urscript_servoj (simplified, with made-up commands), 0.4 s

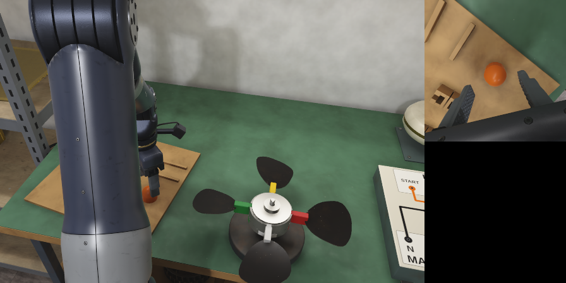R joints -35 33 101 0 47 -119, 380 221 67, -1 -1 -100, -44 -90 2, 67. Torso joints 508. Base. Camera -50 -201 692, 66 38 -65, 51 -86 2
servoj([-0.6033, 0.5699, 1.7695, -0.0041, 0.8180, -2.0781])
rq_move(100)
set_torso([0.508])
set_base([0.000, 0.000, 0.0000])

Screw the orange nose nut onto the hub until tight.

servoj([-0.5993, 0.6332, 1.7852, -0.0002, 0.7407, -2.0840])
rq_move(134)
set_base([0.000, 0.000, -0.0001])
